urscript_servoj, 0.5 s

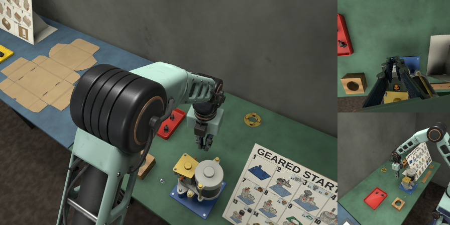R joints -4 36 2 100 -1 44 -6, 533 48 981, -1 0 -100, 21 -98 0, 10. Torso joints 442. Base. Camera 163 -159 1719, 45 42 -79, 58 -81 -10
servoj([-0.0736, 0.6261, 0.0277, 1.7457, -0.0227, 0.7766, -0.1000])
rq_move(237)
set_torso([0.442])
set_base([0.000, 0.000, 0.0000])

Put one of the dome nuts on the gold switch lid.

servoj([0.1069, 0.5317, 0.2750, 1.7407, -0.1770, 0.9032, -0.9391])
rq_move(243)
